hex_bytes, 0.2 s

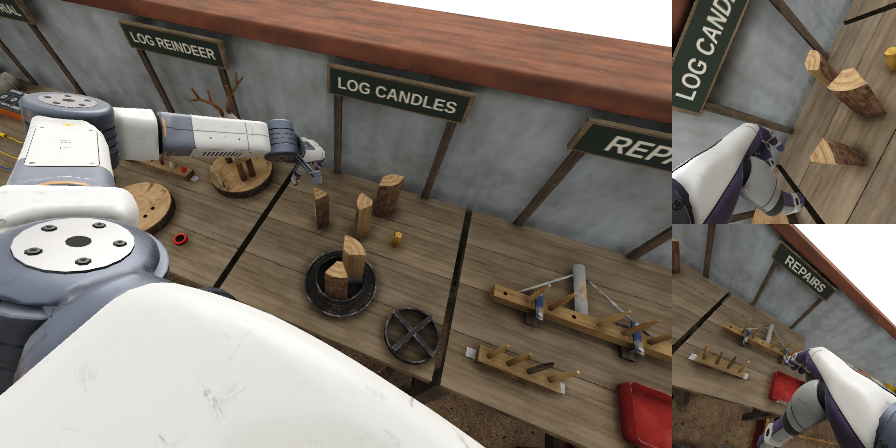R 464 472 -24, 0 100 0, 57 0 82, 96, tips 15 -12 123, 21 106 124, 4 106 125, -13 107 122, -28 104 102. L -80 609 595, -23 96 17, -69 -4 -72, 44, tips 15 -6 124, 15 -87 126, 6 -44 74, -10 -40 66, -21 -39 60. Base. Head 35 55. Camera 1602, 0 82 57, 100 0 0

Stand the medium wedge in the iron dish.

80080080080080080000080080080080080080080080080080080080080080080084F7CC7AC859A1C899AAC80179E8018018587FE8008008008008008007FD8017F3800800800800800
